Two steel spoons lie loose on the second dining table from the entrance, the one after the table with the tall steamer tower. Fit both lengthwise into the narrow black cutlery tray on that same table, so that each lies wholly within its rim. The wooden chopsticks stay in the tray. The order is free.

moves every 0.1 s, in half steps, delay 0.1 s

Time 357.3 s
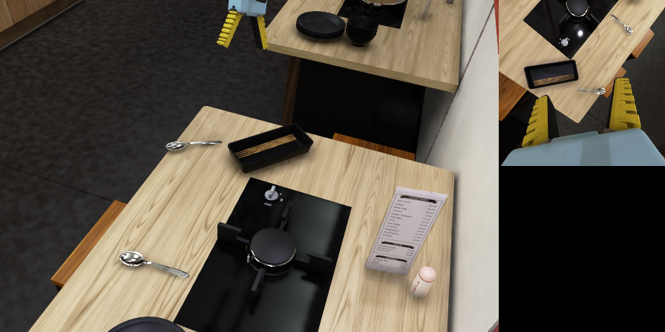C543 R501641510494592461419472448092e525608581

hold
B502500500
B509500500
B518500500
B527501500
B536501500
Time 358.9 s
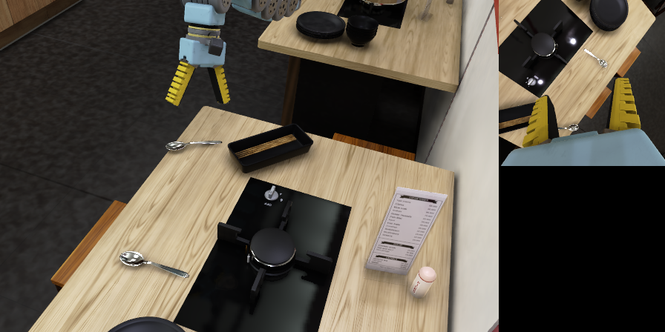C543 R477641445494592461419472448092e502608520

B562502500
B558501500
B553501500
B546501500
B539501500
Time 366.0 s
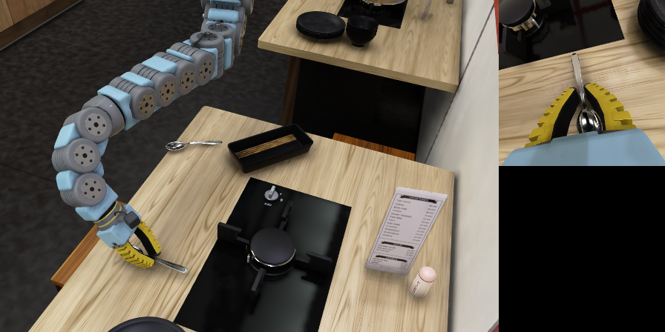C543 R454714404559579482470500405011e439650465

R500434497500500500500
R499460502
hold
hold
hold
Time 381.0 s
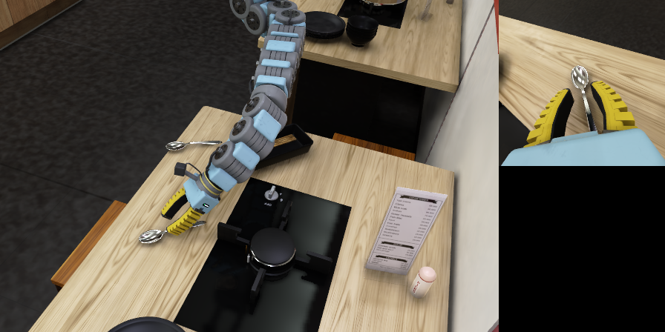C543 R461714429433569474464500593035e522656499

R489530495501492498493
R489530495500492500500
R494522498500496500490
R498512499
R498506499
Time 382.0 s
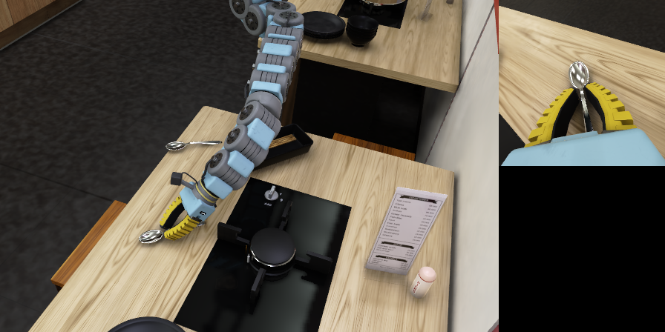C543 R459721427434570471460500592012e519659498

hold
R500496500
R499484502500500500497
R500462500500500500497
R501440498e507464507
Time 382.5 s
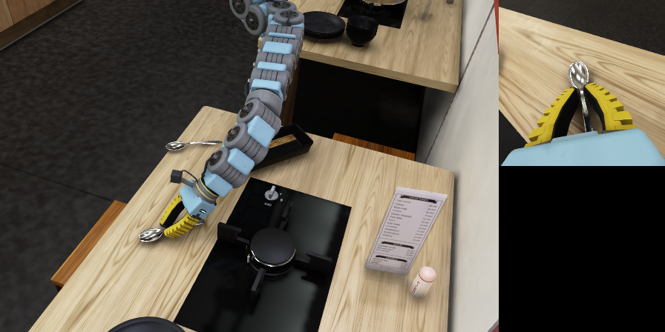C543 R459719428434570471460500592011e519658498

R498428499e507464507
R499430502e508474506
R500450497e509488504
R500480500
hold
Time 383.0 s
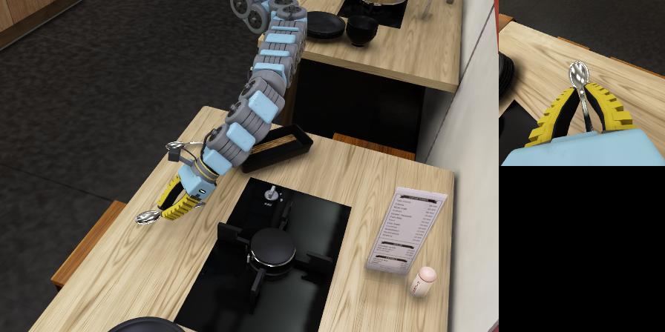C543 R459702427435570471459500591011e520650500

hold
R498500499
B498500500
R500500500 B491500500
B480499500
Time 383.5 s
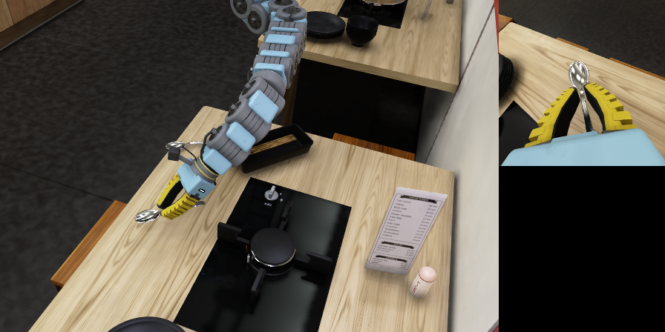C543 R459702428434570471460500592011e521650500

B469499500
B460500500
B452499500
B445498500
B440499499
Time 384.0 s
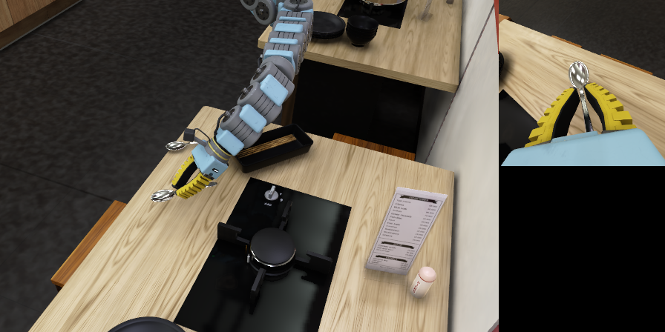C543 R466702447434570471460500592011e527650517

B436499499
B434498500
B434498500
B435499500
B438499500
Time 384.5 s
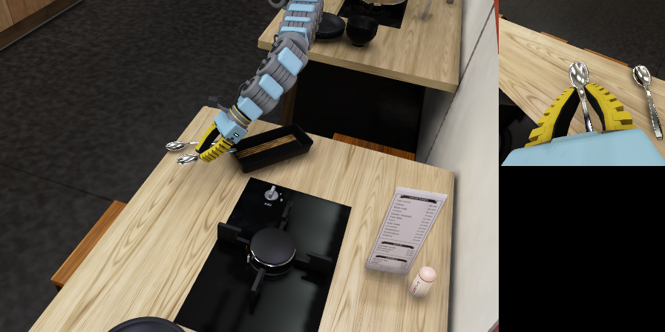C543 R478703481434570472460500592011e539650550

B444499500
B450499499
B457499499
B467499500
B477499500
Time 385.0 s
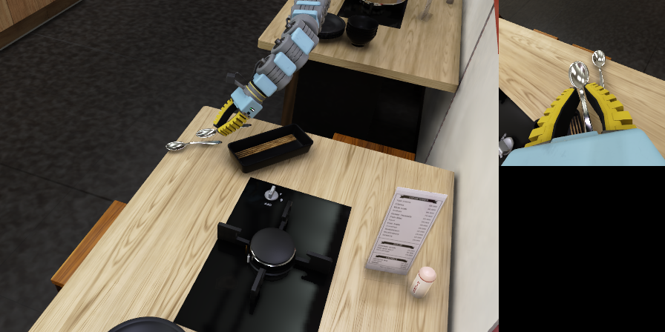C543 R488703508434570472460500592011e549650578

B486500500
hold
hold
hold
hold
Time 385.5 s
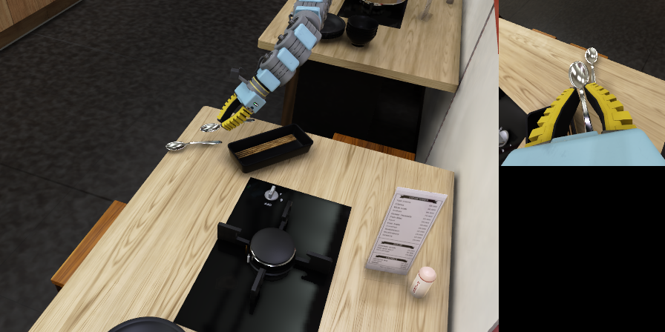C543 R489702512434570471460500592011e551650584

hold
hold
hold
R523500492500496500500
R547500482501494498500
R572498473501490498500
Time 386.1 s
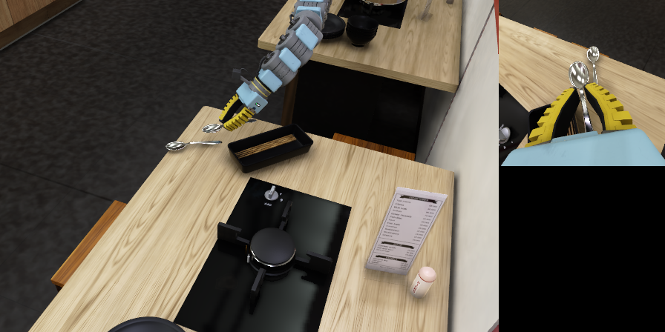C543 R493703511435570470458500591011e552650584

R581496467501488498500
R586498466502484497500
R583498467502482497500
R569498473501484496500e527508497
R548498481502488494500e519510501
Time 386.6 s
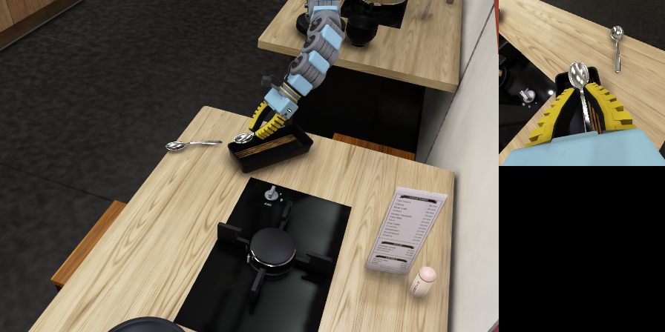C543 R515702503441572463447499585011e562648582

R524500490501492496500
hold
R500500500500500500500
hold
R500504500
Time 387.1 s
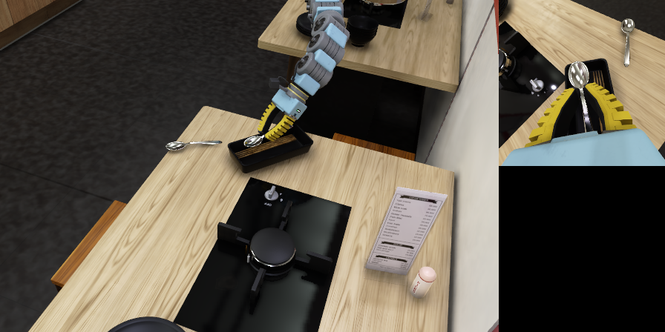C543 R520702501444573461443500582011e565649582

R500526500
R500550500
R499560502
R500558500
R501546498
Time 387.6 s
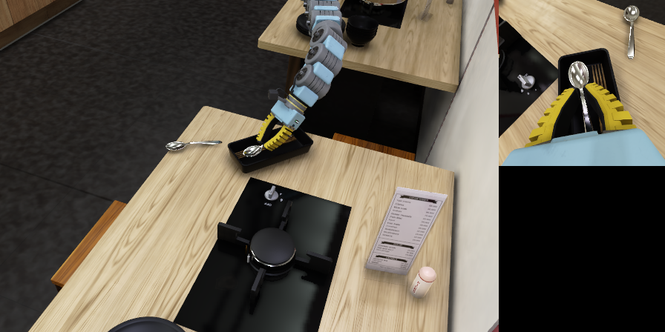C543 R520713501444573462443500582011e564655582

R500532500
R500516500
R500506500500498500507
hold
hold
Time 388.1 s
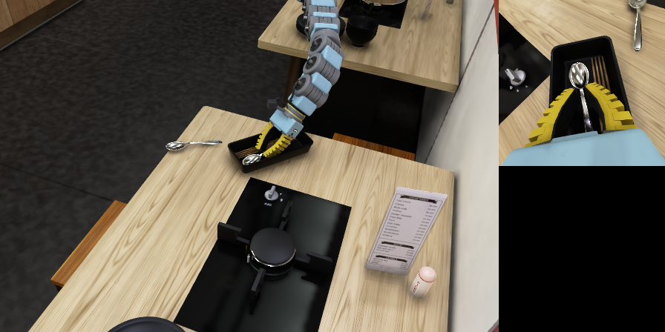C543 R519719501444573461442499582017e564660582

hold
hold
hold
R500476500
R500452500
R501434498
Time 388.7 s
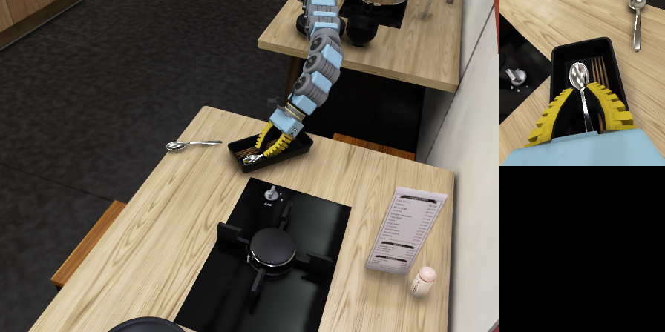C543 R519717501444573461442500582017e564658582

R496432502500502500504
R476448505500506500500
R454468506502512501507
R424486509500516503500
R402496513500520503503
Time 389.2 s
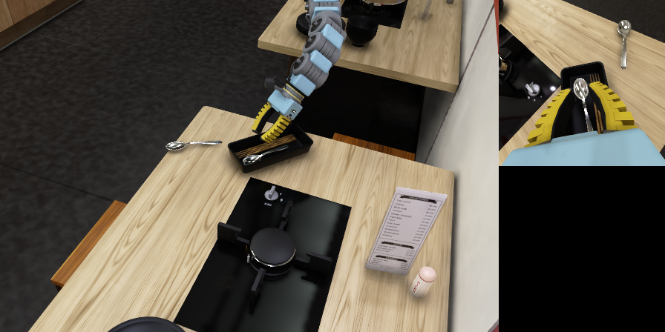C543 R515702502443573463446500584026e562648582

R387506519500522503500
R382510520498520503503
R383518522496518505500
R389528523496516505500
R403536521496514505500
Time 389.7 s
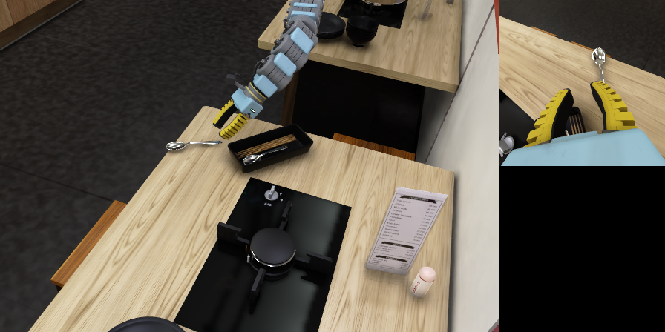C543 R485704507435571474462499593034e545652578

R423540518496514505500
R448538514498512503500
R470530508499508502500
R488518503
hold
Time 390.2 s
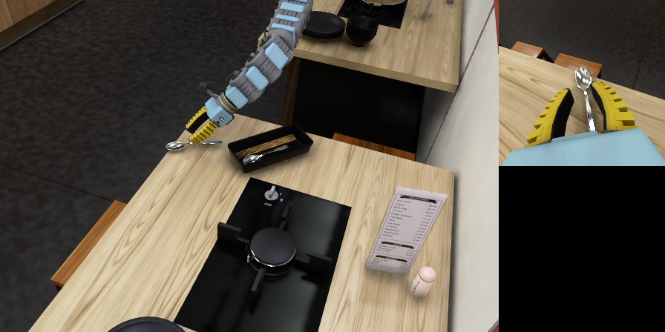C543 R466714511430568481474500597034e533662576

hold
hold
R497516500500502500500
R496530499500504500493
R494530501
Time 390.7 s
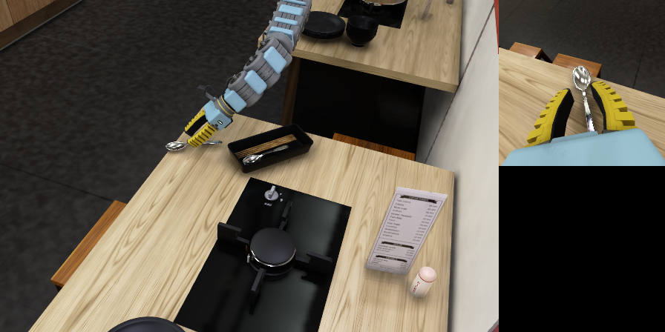C543 R465717511429568482475500597034e532664576

R496522499500502500492
R500514497500500500500
R498506499
hold
R500502500500500500497
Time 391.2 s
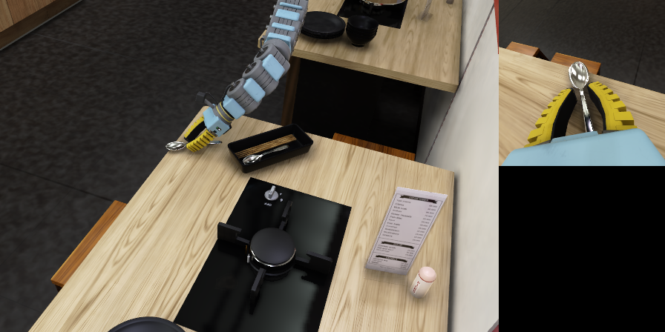C543 R464721511429568483476500597023e530668575

hold
R500500500500500500490
R500500500500500500490
R500502500500500500494
hold
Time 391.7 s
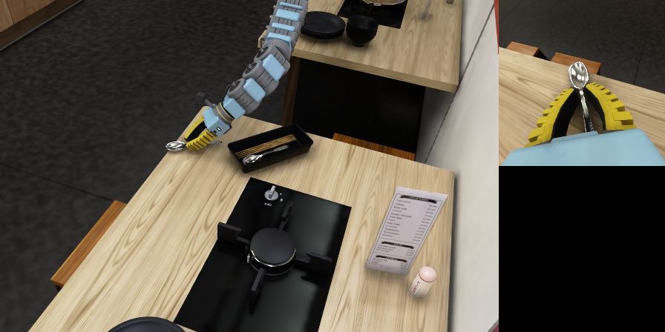C543 R464721511429568483476500597013e530668575

hold
hold
R500496500500500500497
R500484500500500500497
R500462500
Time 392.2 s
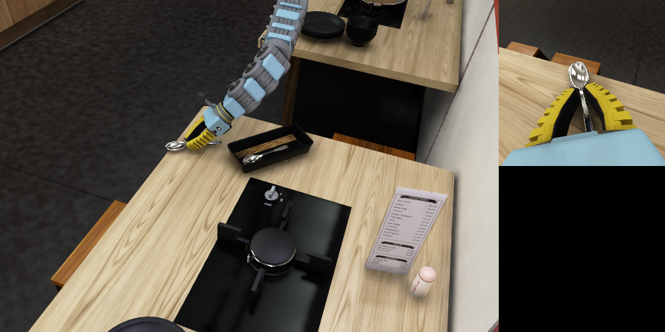C543 R464720511429568483476500597011e531667575

R500440500
R500428500e507456500
R500430500
R500448500
R501476498
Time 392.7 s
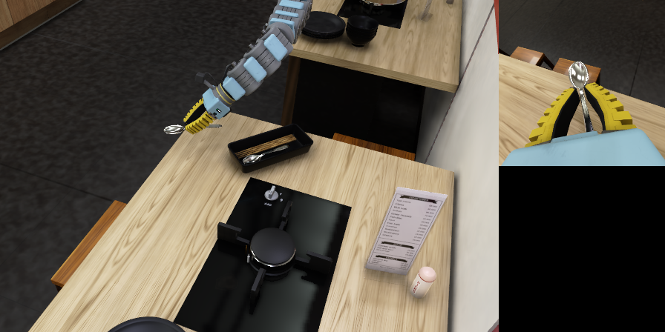C543 R465703511429568482476500597011e532656575

hold
hold
hold
hold
R524498498500498500500
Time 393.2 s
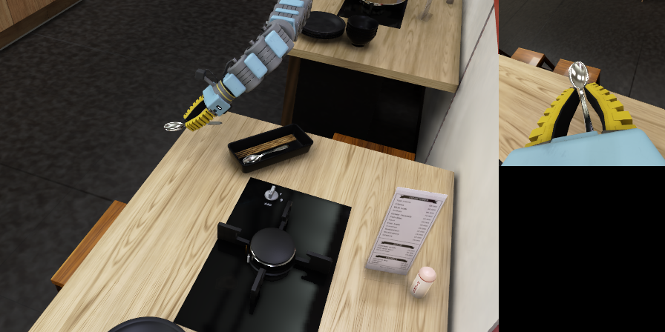C543 R465703511429568483476500597011e532656575

R551498498501496498500
R581500494501494496500
R597500492501494496500
R611500489502492497500
R623498488502490497500
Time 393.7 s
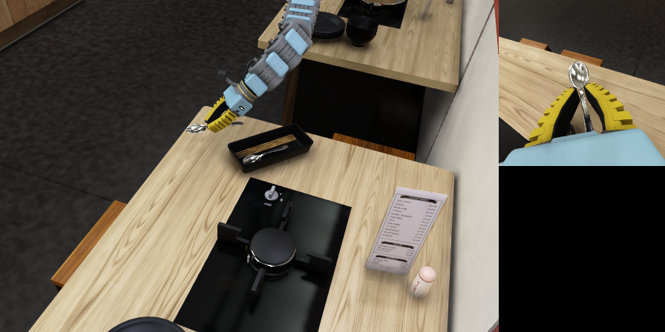C543 R487703509432570479470500595011e547656578

R626496490501490496500
R622498495501490496500
R608502497502490497500
R591502497501492498500
R567500496501494498500
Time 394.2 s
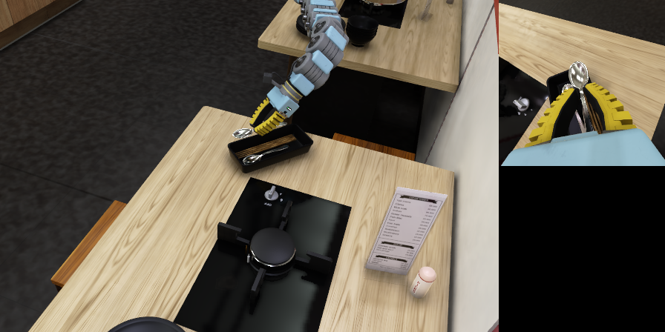C543 R516702508437573473462500592011e563656581

R546500498
R520500500500498500500
R504500501
hold
hold
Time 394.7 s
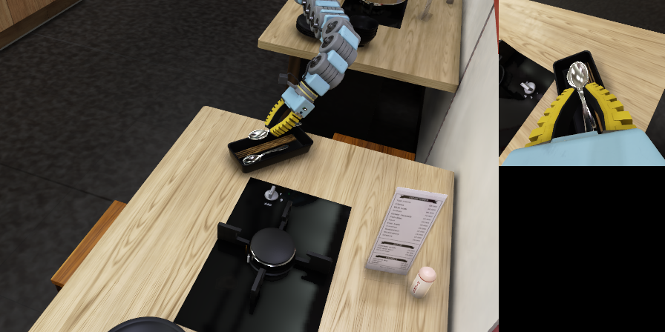C543 R524702508438573472459500591011e570657583

R500522497
R498548499
R499558502
R502552501501500498500
R501540498
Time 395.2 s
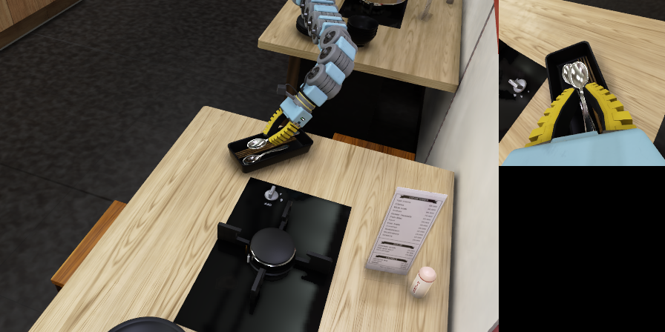C543 R524712508437573473460500591011e569663582

R501526498
R500516500
R500508500500498500507
hold
hold
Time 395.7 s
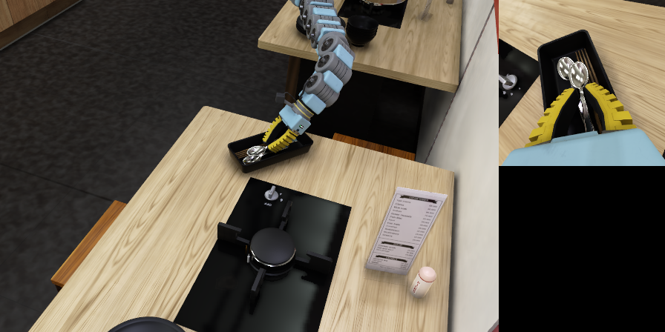C543 R524717507438573472459500591017e568666582

hold
hold
hold
R500478500
R500456500
R501440498
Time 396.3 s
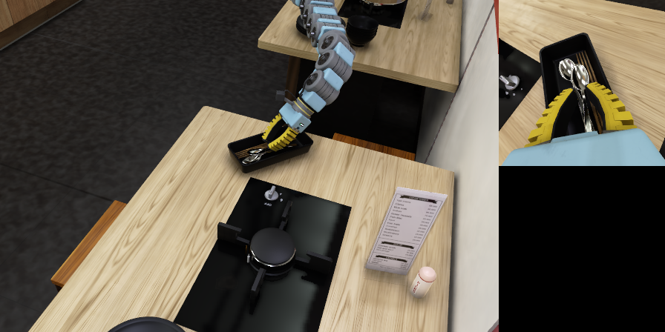C543 R524714507438573472459500591017e568665582

R503430500500502500520
R511420505
R522416511500500500540
R539426518500500500535
R550442524502502501539
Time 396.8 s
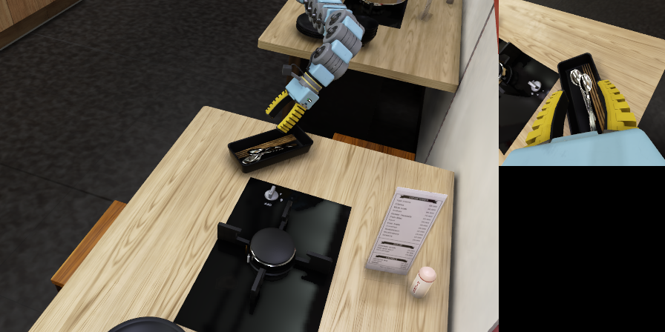C543 R528693509439574471458501591063e572654584

R550460524
R544472517
R523488512
hold
hold
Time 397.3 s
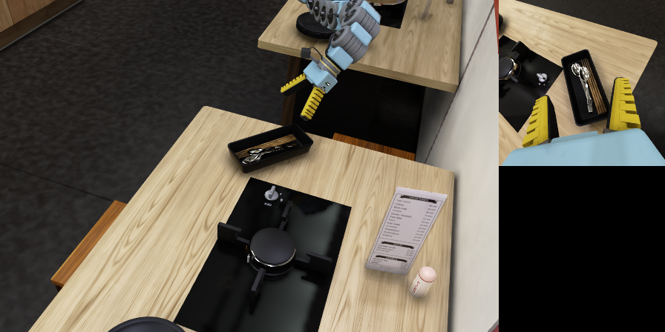C543 R538685513438573472459500591092e580651587

hold
hold
hold
hold
hold
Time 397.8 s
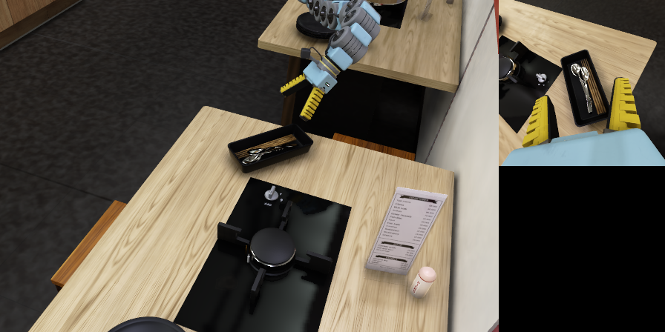C543 R538685513438573473459500591092e580650587

hold
hold
hold
